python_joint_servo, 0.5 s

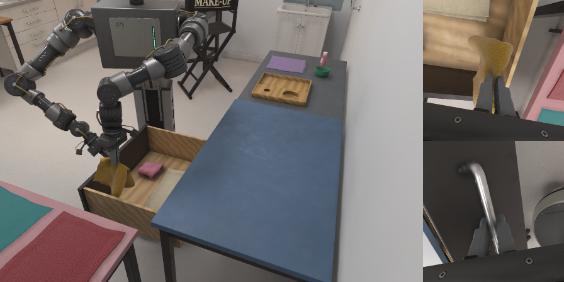R joints 38 47 -102 106 0 -13 -49, 358 -127 730, 26 70 -67, -23 -62 -75, 12. L joints 89 -7 -111 69 -65 -1 56, 571 -34 903, 14 -6 -99, 92 -35 15, 5. Torso joints 790. Base. Camera 1477 329 1668, -81 1 -59, -1 100 2
right.servo_j([0.671, 0.818, -1.783, 1.841, 0.004, -0.230, -0.859])
right.gripper.move(0.012)
left.servo_j([1.558, -0.121, -1.935, 1.197, -1.140, -0.010, 0.982])
left.gripper.move(0.005)
torso.move(0.790)
base.move(0.000, 0.000, 0.000)

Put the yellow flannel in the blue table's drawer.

right.servo_j([0.669, 0.822, -1.783, 1.839, 0.005, -0.224, -0.857])
right.gripper.move(0.000)
left.servo_j([1.337, -0.187, -2.084, 1.041, -0.906, -0.170, 0.922])
left.gripper.move(0.004)
